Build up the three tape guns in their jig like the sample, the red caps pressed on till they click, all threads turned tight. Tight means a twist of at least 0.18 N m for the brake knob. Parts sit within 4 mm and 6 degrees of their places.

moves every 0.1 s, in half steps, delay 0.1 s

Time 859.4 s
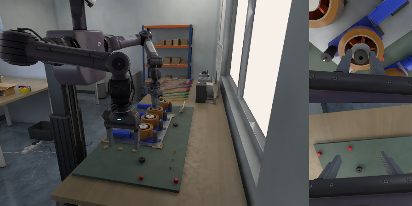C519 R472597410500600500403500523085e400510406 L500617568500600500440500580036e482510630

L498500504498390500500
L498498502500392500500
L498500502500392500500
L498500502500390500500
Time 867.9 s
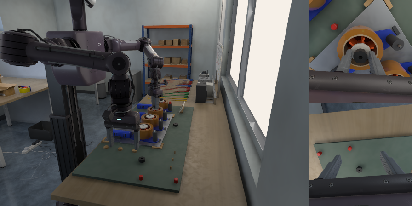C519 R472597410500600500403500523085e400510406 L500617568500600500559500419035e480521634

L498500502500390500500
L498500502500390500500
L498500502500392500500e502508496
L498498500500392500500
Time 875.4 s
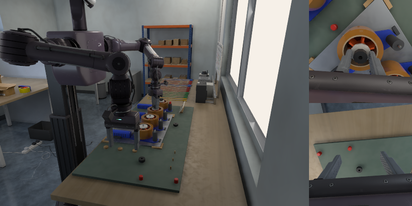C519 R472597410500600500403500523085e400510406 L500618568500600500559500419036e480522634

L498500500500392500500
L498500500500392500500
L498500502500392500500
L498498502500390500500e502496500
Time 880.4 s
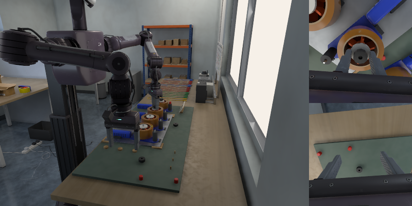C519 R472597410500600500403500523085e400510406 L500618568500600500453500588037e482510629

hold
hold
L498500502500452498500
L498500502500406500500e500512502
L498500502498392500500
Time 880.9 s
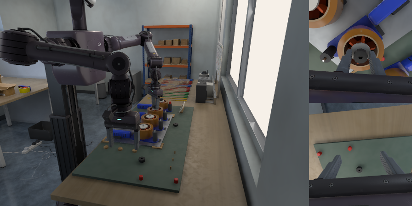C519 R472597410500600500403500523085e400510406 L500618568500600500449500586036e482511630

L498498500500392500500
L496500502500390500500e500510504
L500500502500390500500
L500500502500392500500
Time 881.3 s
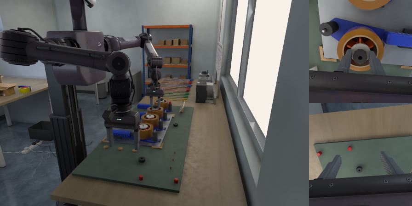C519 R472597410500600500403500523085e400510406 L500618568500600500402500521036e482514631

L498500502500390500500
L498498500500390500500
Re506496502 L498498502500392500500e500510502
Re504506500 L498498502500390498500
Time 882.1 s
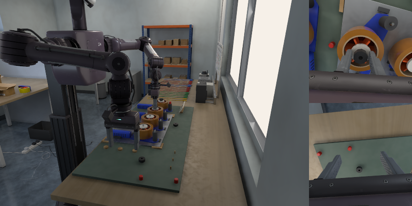C519 R472597410500600500403500523085e400510406 L500618568500600500501500400036e480520633

L498498502500392500500
L498500500500390500500
L498500502500390500500
L498498502500392500500e500508500
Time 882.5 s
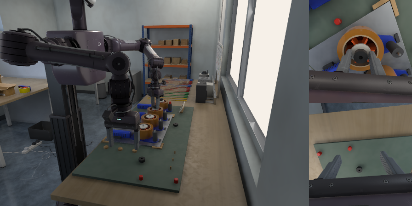C519 R472597410500600500403500523085e400510406 L500618568500600500575500433036e480523634

L498498502500390500500
L498500500500390500500
L498500502500390500500
L498500502500392500500e502500498
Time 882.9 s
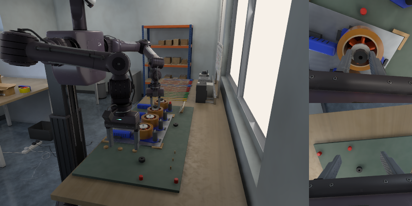C519 R472597410500600500403500523085e400510406 L500618568500600500599500511036e479525634

L498498502500392500500e504488498
L500498500500392500500
L498500500500398500500e502504498
L498500502500436500500
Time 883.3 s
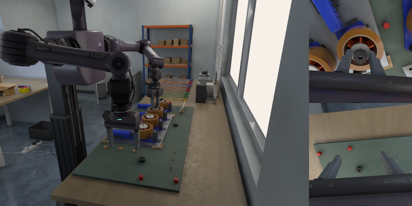C519 R472597410500600500403500523085e400510406 L500618568500600500559500581036e479525634

hold
hold
L498498502498500500484
hold
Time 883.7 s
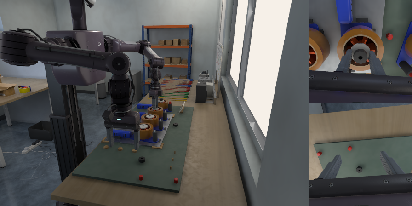C519 R472597410500600500403500523085e400510406 L500618568500600500534500594036e479525634

hold
hold
L498500502
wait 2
L498500502500544500500
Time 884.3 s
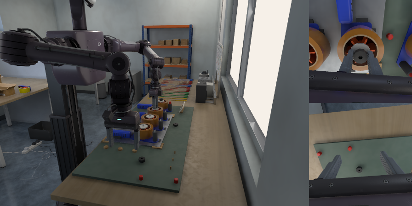C519 R472597410500600500403500523085e400510406 L500618568500600500534500594029e479525635

L498500502500590498500
L498500502500604498500e506490492
L498500502500604500500
L498500502500604500500
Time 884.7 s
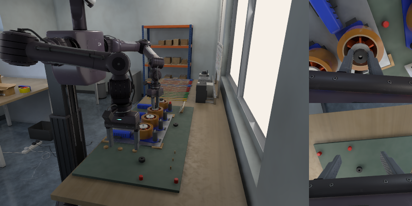C519 R472597410500600500403500523085e400510406 L500618568500600500577500564029e479524634

L498500502500604498500
L498500502500604498500e506488492
L498500502500604498500
L498500502500604498500
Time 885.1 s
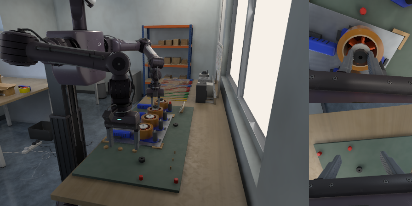C519 R472597410500600500403500523085e400510406 L500618568500600500599500490029e480522634

L498500502500604498500e506486492
L498500502500604498500
L498500502500604498500
L498500502500604498500
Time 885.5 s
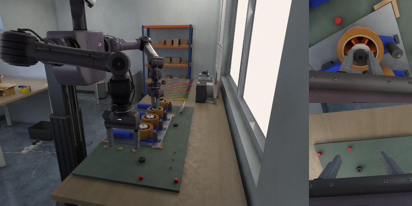C519 R472597410500600500403500523085e400511406 L500618568500600500569500428029e481519633

L498500502500604498500e506488490
L498500502500604500500
L498500502500604500500
L498500502500606500500e506486490
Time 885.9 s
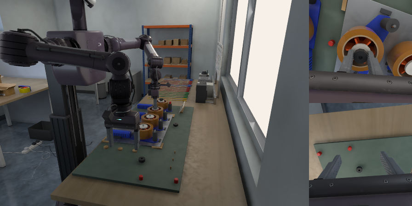C519 R472597410500600500403500523085e400511406 L500618568500600500487500401029e481516632

L498500502500606500500
L498500502500604500500
L498500502500596500500
L498500502500560500500e504488494
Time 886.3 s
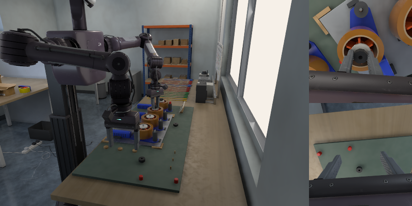C519 R472597410500600500403500523085e400510406 L500618568500600500420500441029e482514631

hold
hold
hold
L498500502500516500500
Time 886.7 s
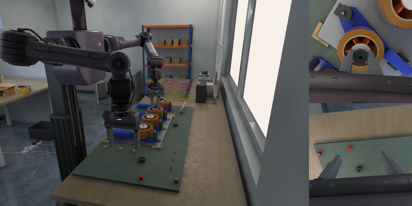C519 R472597410500600500403500523085e400510406 L500618568500600500407500464029e482512630

L498500502500532500500
L498500502500536500500e502504498
L498500502500534500500e500512502
L498500502500528500500
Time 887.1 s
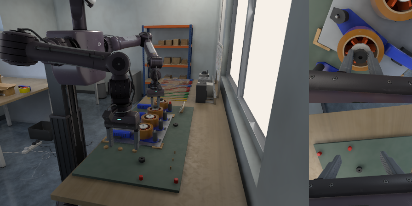C519 R472597410500600500403500523085e400510406 L500618568500600500402500478029e482512630

L498500502500518500500
L498500502500514500500
L498500502500514500500
L498500502500514500500
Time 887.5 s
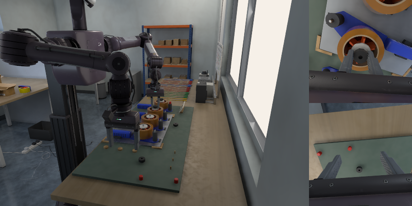C519 R472597410500600500403500523085e400510406 L500618568500600500400500496029e482513631

L498500502500514500500
L498500502500522500500
L498500502498532500500
L498500502498536500500
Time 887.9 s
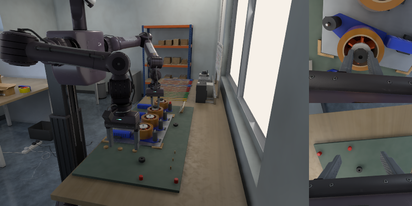C519 R472597410500600500403500523085e400510406 L500618568500600500400500506028e482513630

L498500502500536500500
L498500502500526500500
L498500502500518500500
L498500502500514500500
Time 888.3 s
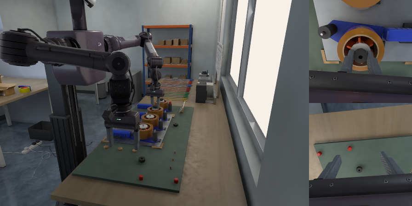C519 R472597410500600500403500523085e400510406 L500618568500600500405500532027e482512630

L498500502500496500500
hold
hold
hold
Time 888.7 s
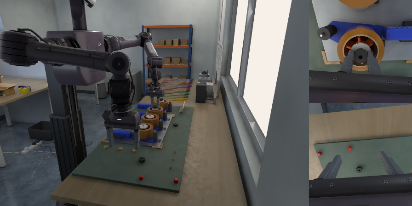C519 R472597410500600500403500523085e400510406 L500618568500600500406500534027e482512630

hold
L498500502500498500510
L498500502500500500509
hold
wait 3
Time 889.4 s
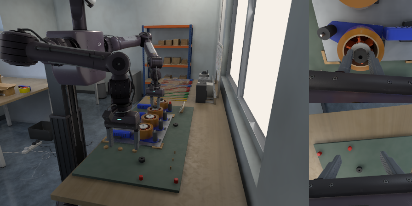C519 R472597410500600500403500523085e400510406 L500618568500600500406500534037e482512630

hold
hold
L498480502
L498462502500496500497
L498460504500476500500
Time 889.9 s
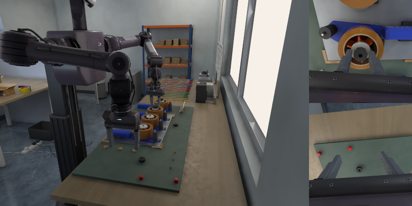C519 R472597410500600500403500523085e400510406 L500615568500600500406500533036e482511631

L498468508500452500500
L499476516500428500500
L499482524500410500500e487502516
L499490528500402500500e485504521
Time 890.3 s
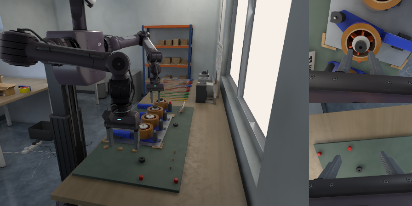C519 R472597410500600500403500523085e400510406 L500609571500600500400500491033e479510634

L497494530500400500500e483508523
L497498532500398500500e481510525
L497500532500400500500e481510523
L497502530500400500500e483510521
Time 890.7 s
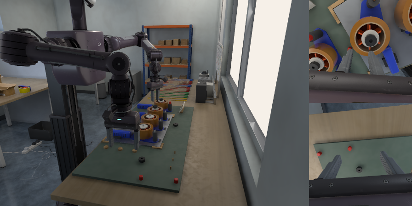C519 R472597410500600500403500523085e400510406 L500608576500600500428500431033e474512640

L497502530500400500500
L499506530500400500500
L497510530500400500500
L497512526500400500500
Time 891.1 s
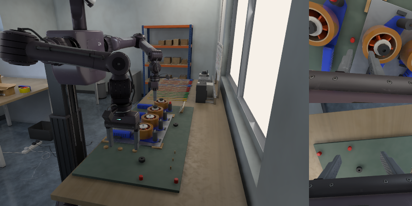C519 R472597410500600500403500523085e400510406 L500609583500600500496500400033e470514645

L499516524500400500500e488508510
L499520520500400500500e496506502
L499522516500404500500e496508504
L496520510500424500500
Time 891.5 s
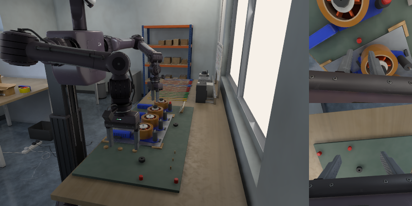C519 R472597410500600500403500523085e400510406 L500613588500600500574500432033e466517648

L498516506500448500500
L498508504500472500500
L498502502
hold
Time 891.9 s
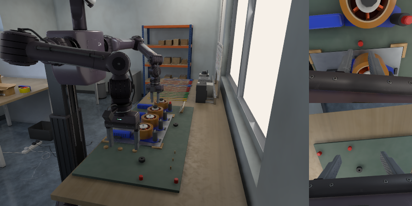C519 R472597410500600500403500523085e400510406 L500616589500600500592500461033e466519649

hold
hold
hold
L498500500
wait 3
L498516500
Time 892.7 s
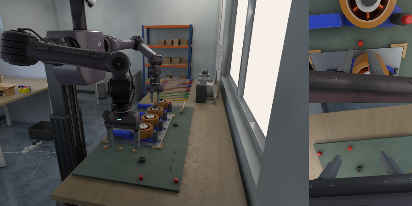C519 R472597410500600500403500523085e400510406 L500616589500600500592500461033e466519648

L498534500
L498550502
L500560502
L498556502
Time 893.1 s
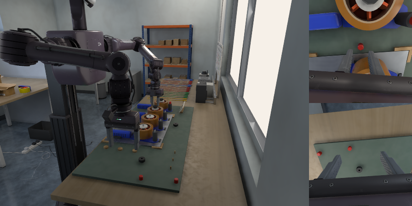C519 R472597410500600500403500523085e400510406 L500623589500600500592500460033e468521647

L498544500
L498530500
L498518502
hold
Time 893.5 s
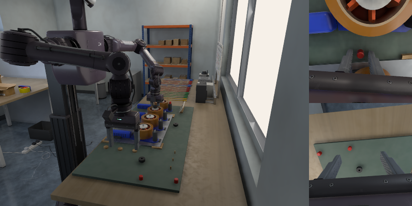C519 R472597410500600500403500523085e400510406 L500634589500600500592500461033e470524645

hold
L498498500500500500467
hold
L500500500
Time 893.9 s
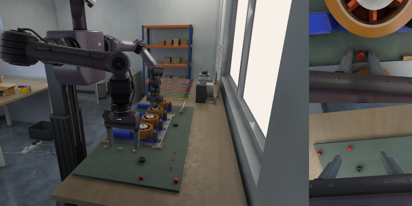C519 R472597410500600500403500523085e400510406 L499635589500600500592500460033e470525644

hold
hold
hold
hold
